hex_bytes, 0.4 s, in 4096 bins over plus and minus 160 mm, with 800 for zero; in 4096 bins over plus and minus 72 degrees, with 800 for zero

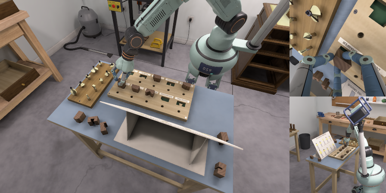R -142 565 545, -37 92 -14, 89 30 -35, 25, tips 0 -19 145, 20 10 146, -18 9 146. Base. Camera 612, -1 79 61, 100 1 0

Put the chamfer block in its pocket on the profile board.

80C81483D7DC81B7F5ECE80080080080080080080380C807800800800
